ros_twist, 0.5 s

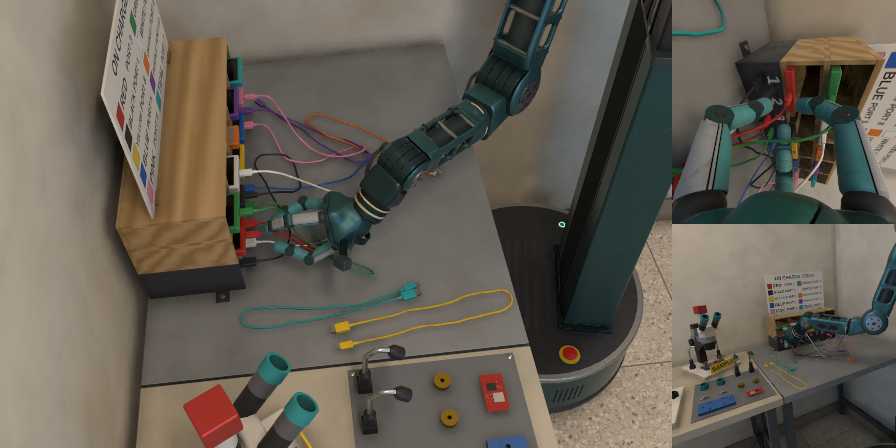R 506 356 96, 96 9 -26, 27 -53 80, 33, tips 0 -25 153, 21 12 153, -21 12 152. Base. Camera 245 1081 1058, 13 -61 -78, -99 -14 -6

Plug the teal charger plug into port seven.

twist: {linear: {x: -0.113, y: -0.015, z: 0.036}, angular: {x: -0.03, y: -0.01, z: 0.02}}
gripper: {position: 0.018}
thumb: {thumb_x: 0.000, thumb_y: 0.012, thumb_z: 0.000}
index: {index_x: -0.010, index_y: -0.006, index_z: 0.000}
middle: {middle_x: 0.015, middle_y: -0.010, middle_z: 0.000}
cmd_vel: {linear: {x: 0.000, y: 0.000}, angular: {z: 0.000}}
